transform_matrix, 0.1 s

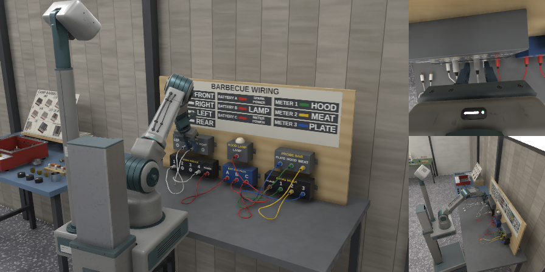R 730 128 171, 47 -7 -88, -16 -99 -1, 32. Camera -1039 -737 773, 88 40 -27, 41 -91 -2
matrix: 0.869 -0.164 0.467 0.730 -0.151 -0.986 -0.065 0.128 0.472 -0.014 -0.882 0.171; gripper: 0.032

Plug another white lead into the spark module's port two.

matrix: 0.866 -0.142 0.480 0.723 -0.130 -0.990 -0.059 0.130 0.483 -0.011 -0.876 0.185
